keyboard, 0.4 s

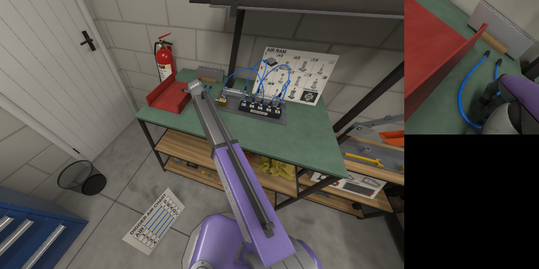R -24 580 766, -7 100 6, 35 -3 94, 7, tips 17 29 104, 18 67 105, 7 36 87, -9 31 78, -18 32 70. Base. Head 20 50. Camera 1396, 0 77 64, 100 0 0

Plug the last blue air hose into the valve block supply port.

> x7 thumb 0 1 0 index 1 -5 0
